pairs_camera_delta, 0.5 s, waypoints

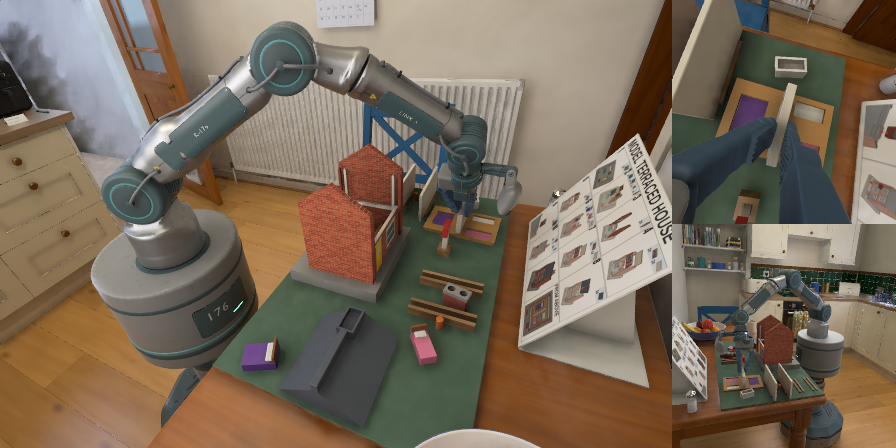R 330 -38 895, 29 51 81, 87 22 -45, 11. Base. Camera 1341, -9 -81 -57

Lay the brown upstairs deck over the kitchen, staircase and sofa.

position x=-24 y=-148 z=-104 rotation rx=-0.6 ry=-6.5 rz=-4.5 grip=-5 | base forward=+0 left=+0 turn_left=+0.0
